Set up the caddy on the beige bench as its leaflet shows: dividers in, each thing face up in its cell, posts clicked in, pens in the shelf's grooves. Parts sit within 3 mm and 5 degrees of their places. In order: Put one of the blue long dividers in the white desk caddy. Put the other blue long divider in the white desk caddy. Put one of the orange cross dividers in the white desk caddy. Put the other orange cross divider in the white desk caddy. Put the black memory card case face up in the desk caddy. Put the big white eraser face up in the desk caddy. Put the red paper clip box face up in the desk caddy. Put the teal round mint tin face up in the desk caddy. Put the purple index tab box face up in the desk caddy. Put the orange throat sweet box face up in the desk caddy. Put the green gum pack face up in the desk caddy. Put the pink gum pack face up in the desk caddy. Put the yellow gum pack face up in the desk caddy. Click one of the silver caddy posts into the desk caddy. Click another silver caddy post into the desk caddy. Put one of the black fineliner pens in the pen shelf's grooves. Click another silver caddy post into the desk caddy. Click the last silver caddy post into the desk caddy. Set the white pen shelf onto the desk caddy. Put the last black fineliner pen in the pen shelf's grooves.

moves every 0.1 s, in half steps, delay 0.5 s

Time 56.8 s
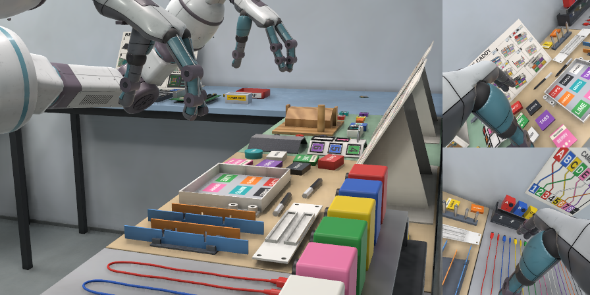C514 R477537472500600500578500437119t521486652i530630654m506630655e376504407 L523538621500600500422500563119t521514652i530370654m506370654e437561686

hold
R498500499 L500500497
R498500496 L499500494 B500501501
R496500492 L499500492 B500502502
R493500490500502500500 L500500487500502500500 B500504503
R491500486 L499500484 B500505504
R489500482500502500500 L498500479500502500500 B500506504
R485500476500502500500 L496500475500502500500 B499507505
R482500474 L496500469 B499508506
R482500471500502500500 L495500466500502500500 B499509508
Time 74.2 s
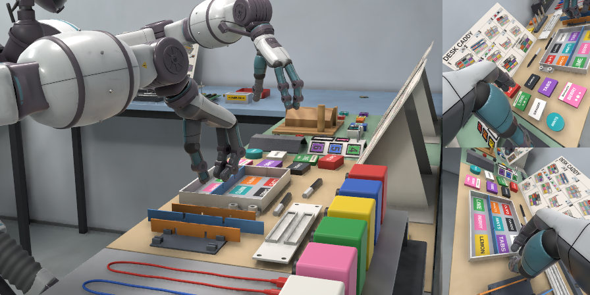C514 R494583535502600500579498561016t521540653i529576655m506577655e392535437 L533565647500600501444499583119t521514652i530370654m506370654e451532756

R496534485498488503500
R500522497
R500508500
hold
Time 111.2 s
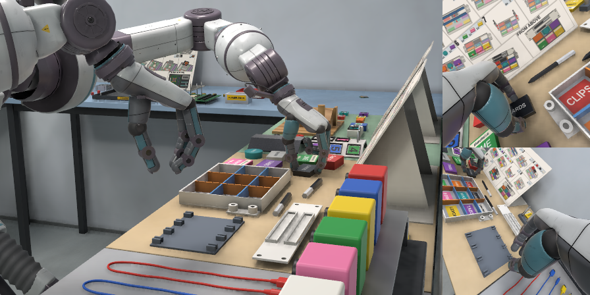C514 R476565493500600500597500525016t521540654i530576654m506576655e350527433 L550598603500600500412500547022t521473653i523415655m508447589e487523723

L444474421491492506500m500500496e527484458
L442480417491492506500e529486454
L441484416491492506500e531484448
L441482416489494504500m500498498e530482443
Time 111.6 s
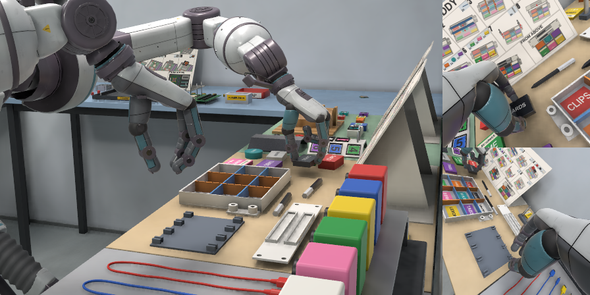C514 R476565493500600500597500525016t521540654i530576654m506576655e350527433 L549591602501600499412501547022t521472653i523415655m508446585e486521724

L441484416489494504500e530486443
L441486419489494504500e529488437
L448498426490494503500e527492443
L457512441492494504500e524500451
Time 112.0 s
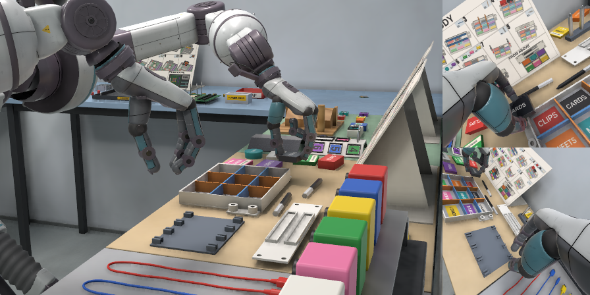C514 R476565493500600500597500525016t521540654i530576654m506576655e350528433 L538585586497600492409501542022t521472653i523415655m508446580e491517716

L473526465
L489528484
L498520499
L500508500
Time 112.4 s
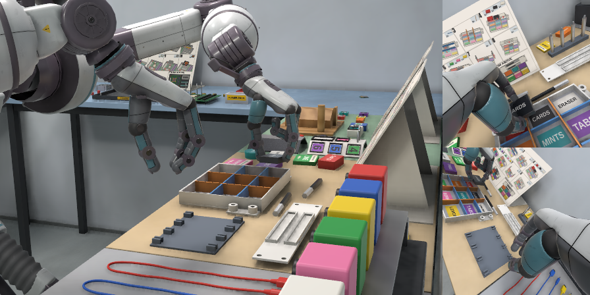C514 R476565493500600500597500525016t521540654i530576654m506576655e350528433 L526582569495599485407501538023t521472653i523415655m508444579e497514705

L500500500498500499500
L500500500
hold
hold
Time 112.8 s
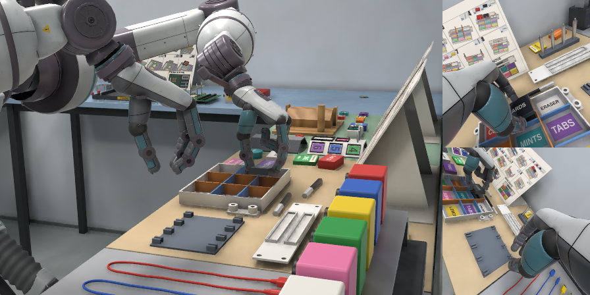C514 R476565493500600500597500525016t521540654i530576654m506576655e350528433 L521587563494598483407500536023t521472653i523415655m508444579e500515697

L503508500501496498500
L504514498501494496500
L503518500
L502518501
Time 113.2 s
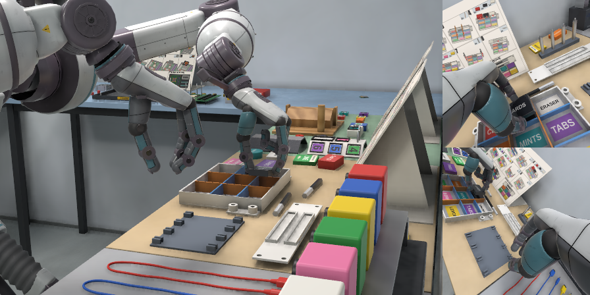C514 R476565493500600500597500525016t521540654i530576654m506576655e350528433 L521587563494598482407501535023t521472653i523415655m508444579e500515697

L500514503
L502508504
hold
hold
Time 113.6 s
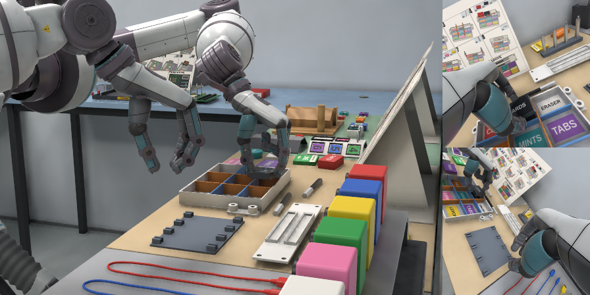C514 R476565493500600500597500525016t521540654i530576654m506576655e350528433 L521589563496598482406503533023t521472653i523415655m508444579e501516696

hold
L500502500t501492499i501507499
Lt501500500i500501500
Lt500501500i500499500
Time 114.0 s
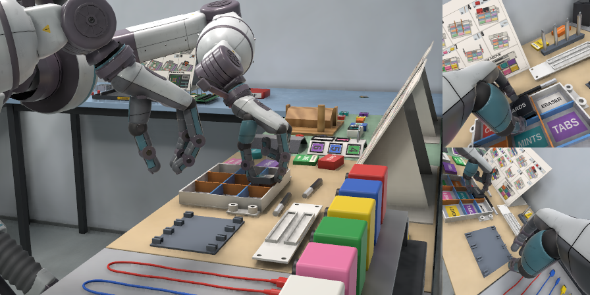C514 R476565493500600500597500525016t521540654i530576654m506576655e350528433 L522592563497598482406503533023t521472653i523415655m508444579e501517696

hold
Lt500501500i500499500
Lt500501500
Lt500505500i500495500m500500501
Lt500506500i499494500m500501506
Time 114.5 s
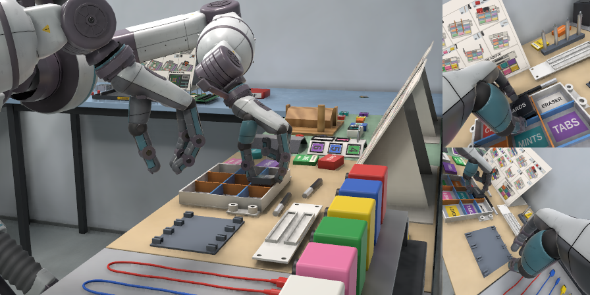C514 R476565493500600500597500525016t521540654i530576654m506576655e350528433 L522592563497598482406503533024t522473654i523414655m508444579e501517697

Lm500502509
Lt500502500i499499500m500502509
L500492500t500498500m500500507
L499478502m500499505
L503466520501498498500m500500503e488488519
